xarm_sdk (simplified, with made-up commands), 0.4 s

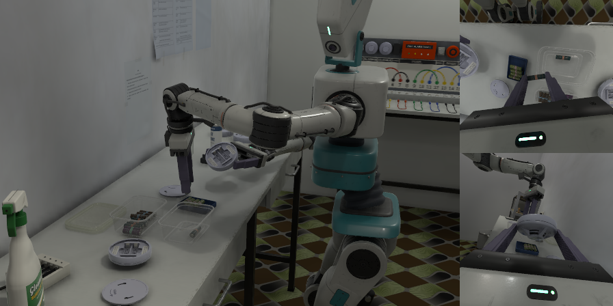R 414 107 123, 36 92 15, 91 -38 17, 102. L 455 331 117, -3 -18 -98, -17 97 -17, 48. Base. Camera 0 1657 648, 23 -92 -30, -97 -25 2
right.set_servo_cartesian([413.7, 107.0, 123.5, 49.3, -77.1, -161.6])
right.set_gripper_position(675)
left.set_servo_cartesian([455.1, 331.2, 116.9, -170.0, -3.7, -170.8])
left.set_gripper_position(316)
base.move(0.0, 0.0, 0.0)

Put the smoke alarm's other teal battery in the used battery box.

right.set_servo_cartesian([413.8, 107.2, 123.7, 49.2, -77.0, -161.4])
right.set_gripper_position(610)
left.set_servo_cartesian([466.1, 396.8, 92.2, -179.7, 0.0, -183.9])
left.set_gripper_position(251)
base.move(0.0, 0.1, 0.0)
